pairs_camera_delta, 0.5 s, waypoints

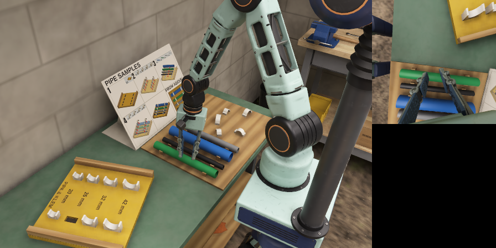R 6 102 1264, -8 82 56, -98 -18 12, 34. Base. Camera 943, 2 -79 -61

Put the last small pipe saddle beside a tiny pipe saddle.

position x=+155 y=-77 z=+106 rotation rx=-1.7 ry=-1.0 rz=+0.9
